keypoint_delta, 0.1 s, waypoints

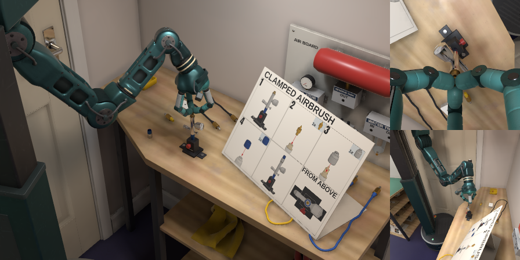R -17 1019 1330, 0 100 0, -95 0 30, 3, tips 0 -10 136, 8 5 136, -9 5 137. Camera 1171, -1 63 77, 100 1 0

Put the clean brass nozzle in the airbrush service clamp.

R500503501496500499504500497t500514488i482489482m518488481
